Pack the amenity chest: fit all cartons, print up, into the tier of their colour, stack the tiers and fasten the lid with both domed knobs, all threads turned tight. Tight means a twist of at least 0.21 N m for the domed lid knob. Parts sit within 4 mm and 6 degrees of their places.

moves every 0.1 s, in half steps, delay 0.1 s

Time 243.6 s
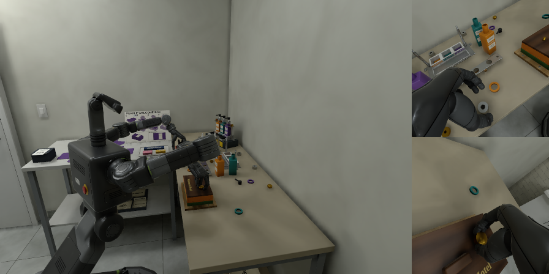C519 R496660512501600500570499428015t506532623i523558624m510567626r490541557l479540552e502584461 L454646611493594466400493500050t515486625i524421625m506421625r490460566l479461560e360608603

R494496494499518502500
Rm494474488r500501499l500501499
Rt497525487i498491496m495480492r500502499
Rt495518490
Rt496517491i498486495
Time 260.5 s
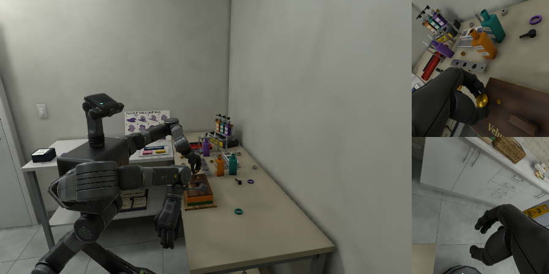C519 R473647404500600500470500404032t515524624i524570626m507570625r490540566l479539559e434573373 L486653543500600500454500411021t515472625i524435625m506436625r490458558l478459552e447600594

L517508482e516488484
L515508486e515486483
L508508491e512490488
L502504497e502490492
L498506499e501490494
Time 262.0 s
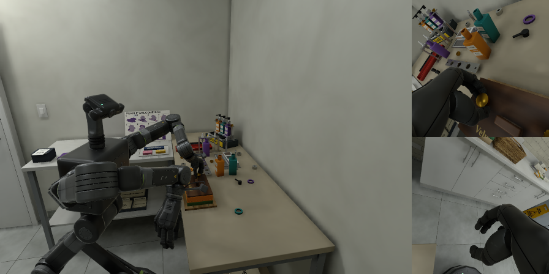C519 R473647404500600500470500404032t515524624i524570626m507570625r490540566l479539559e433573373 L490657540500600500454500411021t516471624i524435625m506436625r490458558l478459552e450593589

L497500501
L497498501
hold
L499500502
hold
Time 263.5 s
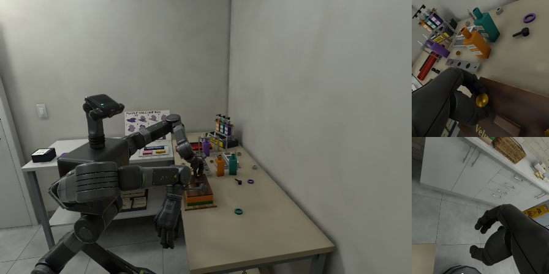C519 R473647404500600500470500404032t515524624i524570626m507570625r490540566l479539559e433573373 L489658540500600500454500411021t516471624i524435625m506436625r490458558l478459552e451593589

L502498501
L499498502
L496498500
hold
hold
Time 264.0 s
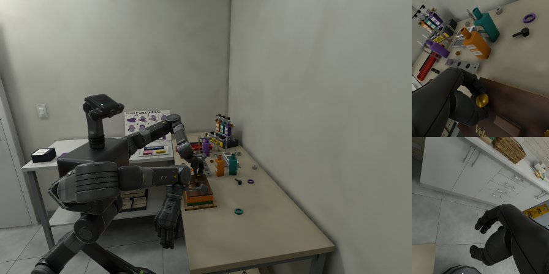C519 R473647404500600500470500404032t515524624i524570626m507570625r490540566l479539559e433573373 L489658540500600500454500411021t515472624i524435625m506436625r490458558l478459552e450594589

hold
L498502499t500489497i499504499m500505498l500500499
L498508499500508500500r500500499
L497506501500544500500m500506498
L499502502500586500500t501489497r500499499e438510559
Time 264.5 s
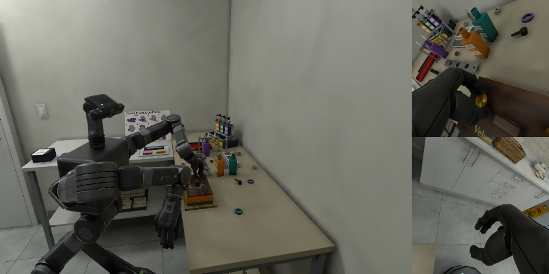C519 R473647404500600500470500404032t515524624i524570626m507570625r490540566l479539559e433573373 L489659540500600500450500413020t515471624i524435625m506436625r490458557l478459552e450594589

L499502502500612500500
L499500502500618500500l500499499
L499500502498616499500r500500499e388542573
L500502500498614499500
L500502500498604499500
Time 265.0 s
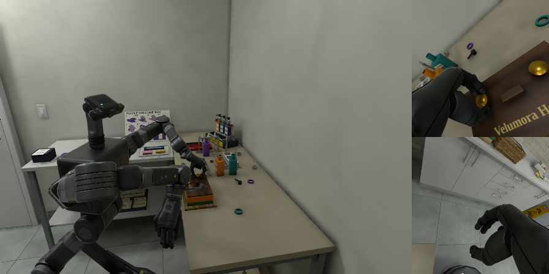C519 R473647404500600500470500404032t515524624i524570626m507570625r490540566l479539559e433573373 L489659540499600500402499478020t516471624i524436625m506436625r490457556l478458551e430600605

L500502500500594500500
L500502500500590500500
L500502500498588499500
L500500500498586499500
L501500498498586499500
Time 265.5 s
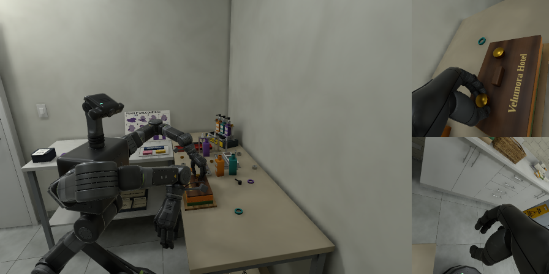C519 R473647404500600500470500404032t515524624i524570626m507570625r490540566l479539559e434573373 L490659541500600500422499563020t516471624i524435625m506436625r490457556l478458551e417606611

L501502498499588502500
L501500498499592502500
L501502498500600500500
L501502498498610499500t498490497
L499502497499618502500
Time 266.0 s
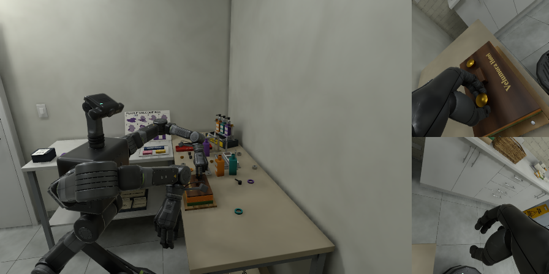C519 R473647404500600500470500404032t515524624i524570626m507570625r490540566l479539559e434573373 L490659540500600501489499599020t517471624i524435625m506436625r490457556l478458551e425604608

L499500497499620502500
L499500497499622502500
L498502496500620500500e584492431
L498502496500620500500e577482427
L497500498502620501500
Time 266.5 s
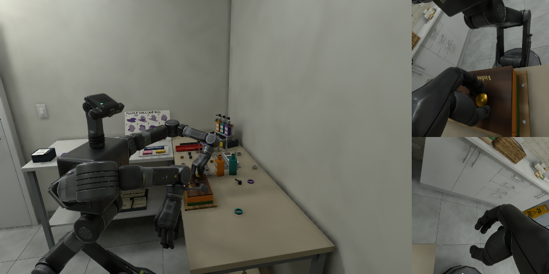C519 R473647404500600500470500404032t515524624i524570626m507570625r490540566l479539559e434573373 L490659540500600499579500562020t516470624i524434625m506436625r490457556l478458551e447603595

L497500498502620501500
L497502498503620499500e541480445
L497500498500620500500e532460449
L497500498500620500500e521460459
L498500499502588501500t497490498
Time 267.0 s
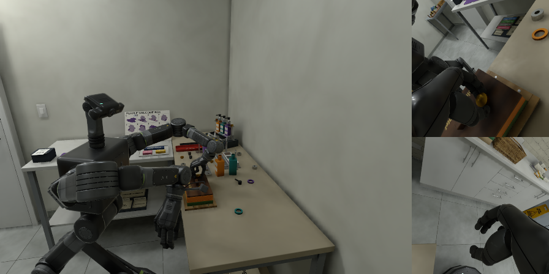C519 R473647404500600500470500404032t515524624i524570626m507570625r490540566l479539559e434573373 L490659540500600500594500466020t516470624i524435625m506436625r490457556l478458551e459598580

L498500499502544501500
hold
hold
hold
L497496501500484500500t500494498i500503499m500504498
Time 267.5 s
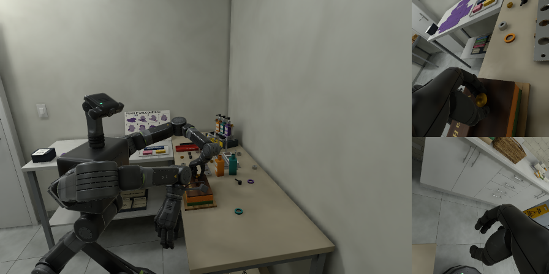C519 R473647404500600500470500404032t515524624i524570626m507570625r490540566l479539559e434573373 L490659540499600500580501440020t514470624i524435625m506436625r490457556l478458551e460595577

L499492502498464499500t500499500i500501500m500501500
L499492502498432499500t500501500i500499500m500499500e491502516
L497490501501406498500t501501500i500498500m500499500e484500523
L497490501500392500500t501502500i500498500m500498500e478508534
L497492501500390500500t501502500i500497500m500498500e470510543
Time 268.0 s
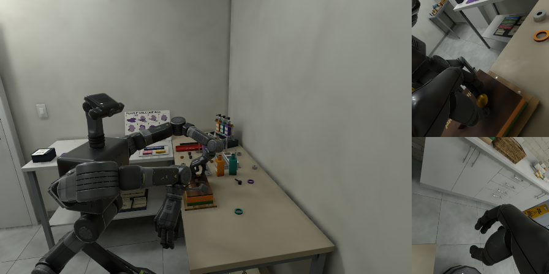C519 R473647404500600500470500404032t515524624i524570626m507570625r490540566l479539559e434573373 L490658540500600500599500486024t514473624i524433625m506434625r490457556l478458551e458596580

L497496501500390500500t501503500i500497500m500497500e460508553
L497494501500390500500t500502500i500499500
L497496501500390500500t500502500r500501502l500501501
L498496499498390499500m500499500r500502506l501503503e429510563
L498496499500390500500r500501505l501502504
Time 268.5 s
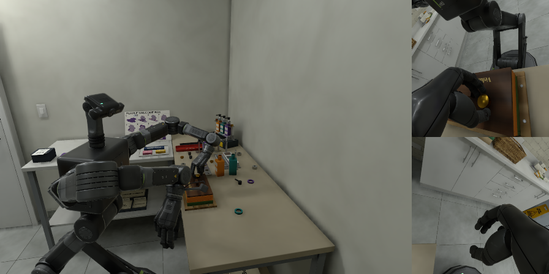C519 R473647404500600500470500404032t515524624i524570626m507570625r490540566l479539559e433573373 L490658540500600501575500566030t514476624i524431625m506431625r490457556l478458551e447598593

L498496499500390500500i500499500r500501503l501501506
L496500500500390500500r500500502
L497498498499390497500r500500502l500501504
L497498498501396498500r500500502l500500502
L498496496500404500500r500500502
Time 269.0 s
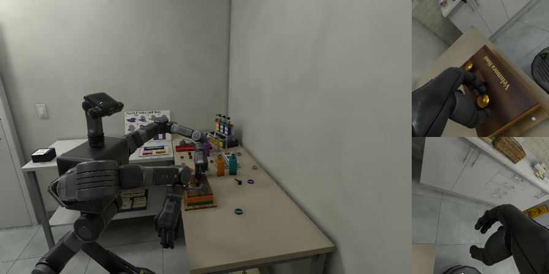C519 R473647404500600500470500404032t515524624i524570626m507570625r490540566l479539559e434572373 L490658541500600500481500598031t514476624i524430625m506430625r490459563l478461558e427602607

L498498496500408500500r500500502l501500501
L499498497498412499500r500500502
L499500497500414500500
L499500497500414500500r500501501
L499500497501412498500
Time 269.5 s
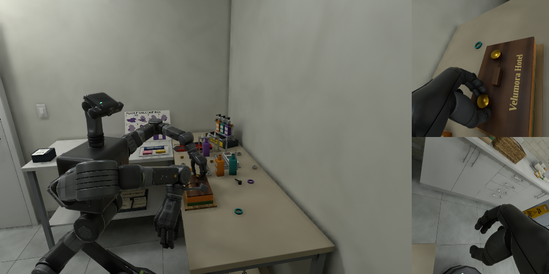C519 R473647404500600500470500404032t515524624i524570626m507570625r490540566l479539559e434572373 L490658540499600500423499563031t514476624i524430625m506430625r490459565l479461560e417605611

L501500498501408498500e535478483
L500502500500404500500
L501500498500398500500e579454460
L501502498500392500500
L501500498503388499500
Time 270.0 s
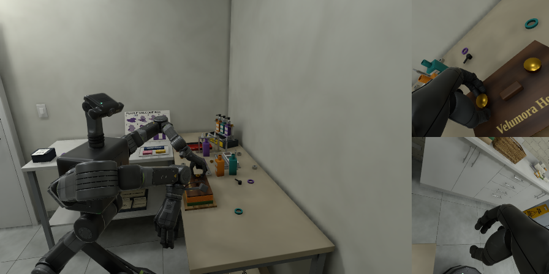C519 R473647404500600500470500404032t515524624i524570626m507570625r490540566l479539559e434573373 L490659540500600499402499480031t514476624i524430625m506430625r490460566l479461560e427600607

L500500500502388501500e602462420
L498498499502404501500
L498498499502444501500
L497498498502478501500
hold
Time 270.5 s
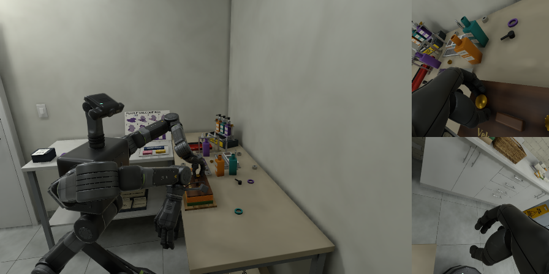C519 R473647403500600500470500404032t515524624i524570626m507570625r490540566l479539559e434573373 L490659540500600500439500421031t514476624i524430625m506430625r490460566l479461560e447592592

hold
hold
hold
Lt501495500i499504500m500505500
hold
L497498501t500495500i500504500m500505500
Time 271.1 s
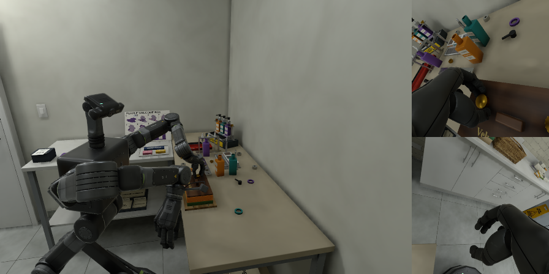C519 R473647404500600500470500404032t515524624i524570626m507570625r490540566l479539559e434573373 L490659540500600500440500420027t515474624i524432625m506433626r490460566l479461560e448592591

Lt500501500i500504500m500505500
Lt500501500m500501500
Li500504500
Li500504500
Lt500498499i500499500m500502499
Lt500493498i499501499m500504498r500500499l500500499
Lr500500497l500500497
L498498499500516500500i500503499m500504499
L498498499500556500500t500493499i500504499m500505499r500500497l501500497
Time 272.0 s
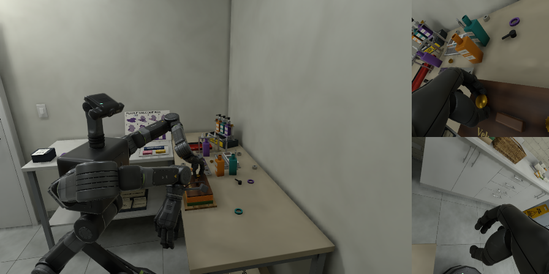C519 R473647404500600500470500404032t515524624i524570626m507570625r490540566l479539559e434573373 L490659540500600500440500420021t515472624i523437625m506436625r490460564l479461558e448592591

L496498500499594502500r500500497e422520566
L495498501500612500500t500492498m500505498l501499498
L496498500498612499500t499491498r500500497l500500498
L496498500498608499500t499490498i499504499m500506498l500500498e402546556
L496498500498602499500i499505499r500499497l500500498
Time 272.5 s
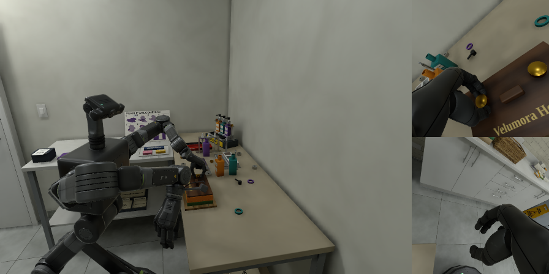C519 R473647404500600500470500404032t515524624i524570626m507570625r490540566l479539559e433573373 L490659540499600500401499488020t517471624i524437625m506436625r490460560l479461554e430599605

L496498500498596499500l500499498
L497498501498590499500t498491497m499507497
L497498501498586499500i499506498r499499499l500499499
L497498501498584499500
L497498501500584500500
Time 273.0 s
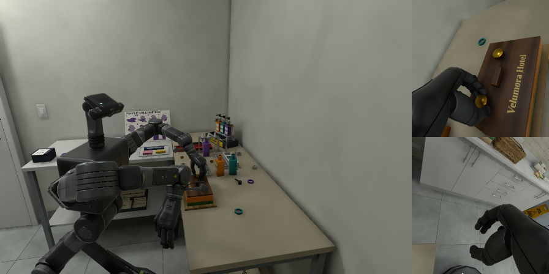C519 R473647404500600500470500404032t515524624i524570626m507570625r490540566l479539559e434573373 L489659540500600500422500562019t516471624i524437625m506436625r490459557l478459552e417605611

L499498502499588502500t498491498r500499499l500499499
L499498502499592502500
L499498502499598502500
L497498501500606500500
L498498499499612502500
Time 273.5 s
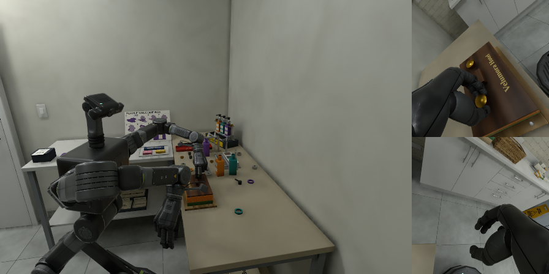C519 R473647404500600500470500404032t515524624i524570626m507570625r490540566l479539559e434573373 L489659541500600501488499599019t516470624i524437625m506436625r490458556l478458551e424604608

L500498500499614502500
L498498499499614502500
L498498499500616500500t497492498m501506498r500499500
L498498499502616501500e578480430
L499498497502614501500
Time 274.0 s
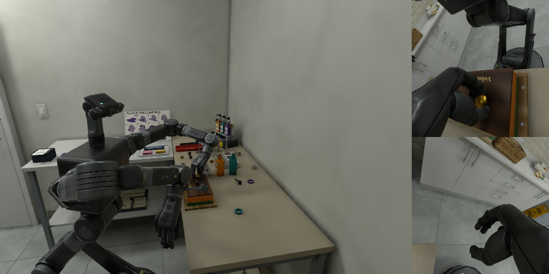C519 R473647404500600500470500404032t515524624i524570626m507570625r490540566l479539559e434573373 L489659541500600499576500565019t515471624i524438625m506436625r490457556l478458551e445602596

L499496497500614500500t498491497i499504499e555482437
L499498497500614500500
L499498497501614498500e534472450
L498498496501614498500e527464458
L498496496500602500500
